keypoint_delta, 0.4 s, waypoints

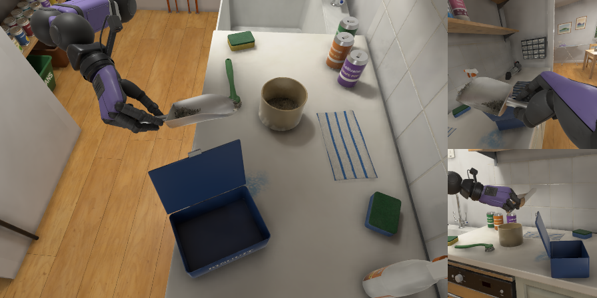R -147 436 345, 75 64 -14, -3 -18 -98, 10, tips 15 34 122, 24 58 122, 6 58 122, -8 29 64, -17 31 57. Base. Camera 710, -2 85 53, 100 3 0

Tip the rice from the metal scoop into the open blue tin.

R500500500500498490501501510t504521491i498489496m500494498r500500499l501500501 B612501499
